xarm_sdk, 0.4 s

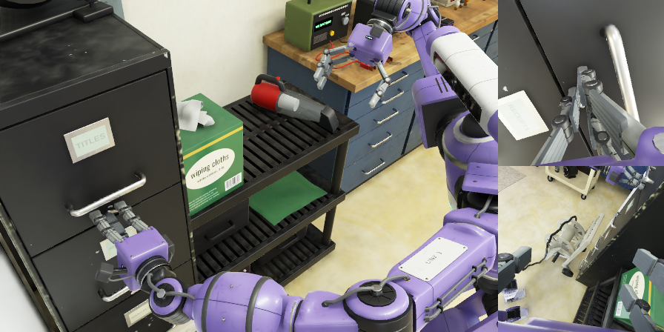R 358 -116 1344, 41 66 -62, 88 -47 9, 128. L 833 228 1239, 70 -72 0, -10 -10 99, 6. Camera 492 822 1930, 7 -75 -66, -100 -10 0
right.set_servo_cartesian([357.6, -115.6, 1343.9, 172.0, -50.9, 68.2])
right.set_gripper_position(849)
left.set_servo_cartesian([833.1, 228.3, 1239.3, 89.8, -8.1, 44.4])
left.set_gripper_position(40)

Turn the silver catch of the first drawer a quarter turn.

right.set_servo_cartesian([357.6, -115.3, 1344.0, 172.0, -50.9, 68.2])
left.set_servo_cartesian([832.2, 228.0, 1241.2, 90.0, -22.5, 44.3])
left.set_gripper_position(21)
